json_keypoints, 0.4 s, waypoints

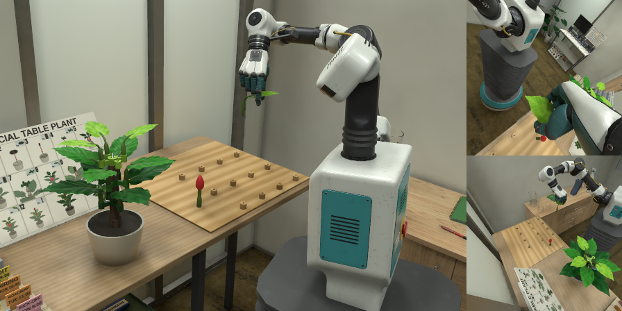R 391 -377 390, -8 -4 -100, -22 98 -2, 22, tips 15 20 124, 15 69 125, 6 44 65, -10 42 57, -22 41 52. Base. Camera -137 935 823, 38 -83 -40, -90 -44 6
{"arm": {"points": [401.4, -373.0, 509.6, 396.0, -397.8, 390.5, 387.0, -357.2, 389.7], "thumb": [15.3, 20.3, 123.8], "index": [15.1, 69.5, 125.3], "middle": [6.2, 44.4, 64.8], "ring": [-10.1, 42.5, 57.3], "little": [-21.8, 41.4, 52.0]}, "base": [0.0, 0.0, 0.000]}

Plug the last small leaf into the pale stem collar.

{"arm": {"points": [405.4, -368.6, 515.8, 395.2, -383.9, 396.5, 390.9, -357.3, 396.5], "thumb": [14.3, 25.3, 123.8], "index": [16.1, 63.5, 124.3], "middle": [6.2, 44.5, 64.8], "ring": [-10.2, 42.7, 57.2], "little": [-21.5, 41.5, 51.9]}, "base": [0.0, 0.0, -0.001]}
